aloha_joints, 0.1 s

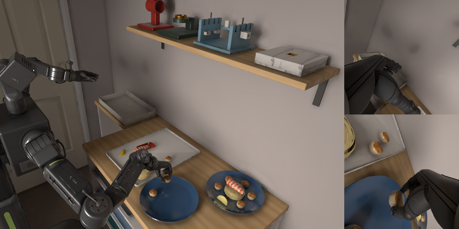R joints 16 68 -24 116 30 -63 23, 513 -397 63, 15 -39 -91, 98 18 9, 18, tips 12 18 104, 12 60 105, 5 37 56, -8 35 49, -18 34 45. L joints 141 63 -109 143 -125 81 -11, 467 180 395, 76 -54 -36, -54 -84 11, 81, tips 13 10 103, 18 -89 104, 3 -89 105, -11 -90 102, -24 -88 86. Torso joints 667. Base. Camera -47 -1069 903, 57 66 -49, 76 -64 3
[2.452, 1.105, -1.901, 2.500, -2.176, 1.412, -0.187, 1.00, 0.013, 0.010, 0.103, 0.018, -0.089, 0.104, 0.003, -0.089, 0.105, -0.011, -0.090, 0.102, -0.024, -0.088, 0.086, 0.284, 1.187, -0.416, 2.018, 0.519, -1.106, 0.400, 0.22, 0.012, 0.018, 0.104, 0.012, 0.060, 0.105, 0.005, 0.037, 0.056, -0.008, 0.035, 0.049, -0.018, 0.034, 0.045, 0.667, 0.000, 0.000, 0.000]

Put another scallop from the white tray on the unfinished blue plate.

[2.452, 1.105, -1.901, 2.500, -2.176, 1.412, -0.187, 1.00, 0.013, 0.010, 0.103, 0.018, -0.089, 0.104, 0.003, -0.089, 0.105, -0.011, -0.090, 0.102, -0.024, -0.088, 0.086, 0.267, 1.174, -0.425, 2.006, 0.492, -1.087, 0.408, 0.04, 0.012, 0.025, 0.103, 0.013, 0.053, 0.104, 0.005, 0.037, 0.057, -0.008, 0.036, 0.049, -0.018, 0.034, 0.045, 0.667, 0.000, 0.000, 0.000]
